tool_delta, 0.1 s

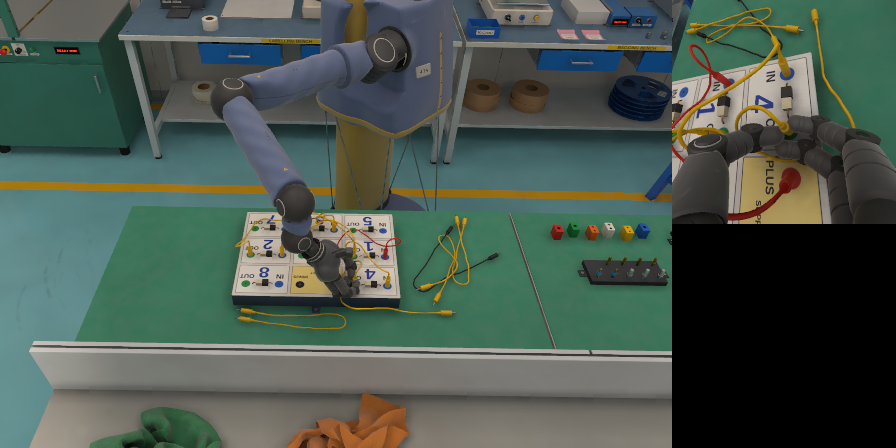R 66 1133 979, 55 81 19, -9 28 -96, 0, tips 0 -11 159, 15 13 163, -15 0 156. Base. Camera 1194, 1 68 73, 100 -2 0

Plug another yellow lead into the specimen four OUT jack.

R498501503500499501500t500511493i500487494m500496498 B500500500
